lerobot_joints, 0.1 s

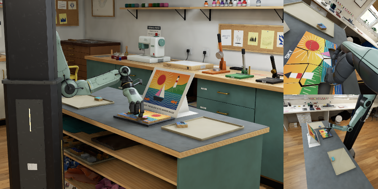R joints 59 11 95 -38 -102 84, 223 -469 23, 2 -3 -100, -87 -48 0, 23, tips 21 27 129, 22 85 131, 8 54 76, -13 51 67. Torso joints 724. Base. Camera -2019 -658 599, 98 7 -20, 7 -100 0
{"j1.pos": 58.6, "j2.pos": 10.9, "j3.pos": 94.8, "j4.pos": -37.8, "j5.pos": -102.3, "j6.pos": 83.7, "grip.pos": 20, "thumb_x.pos": 21.2, "thumb_y.pos": 27.3, "thumb_z.pos": 129.2, "index_x.pos": 22.4, "index_y.pos": 84.6, "index_z.pos": 130.9, "middle_x.pos": 7.8, "middle_y.pos": 54.4, "middle_z.pos": 75.9, "ring_x.pos": -13.4, "ring_y.pos": 51.4, "ring_z.pos": 67.3, "t1.pos": 724.1, "forward.pos": 0.0, "left.pos": 0.0, "turn_left.pos": 0.0}

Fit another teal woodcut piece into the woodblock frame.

{"j1.pos": 58.5, "j2.pos": 10.9, "j3.pos": 94.7, "j4.pos": -37.8, "j5.pos": -102.3, "j6.pos": 83.7, "grip.pos": 7, "thumb_x.pos": 21.6, "thumb_y.pos": 35.2, "thumb_z.pos": 127.0, "index_x.pos": 23.4, "index_y.pos": 76.8, "index_z.pos": 128.4, "middle_x.pos": 7.8, "middle_y.pos": 53.7, "middle_z.pos": 76.5, "ring_x.pos": -13.4, "ring_y.pos": 51.0, "ring_z.pos": 67.5, "t1.pos": 724.1, "forward.pos": 0.0, "left.pos": 0.1, "turn_left.pos": 0.0}
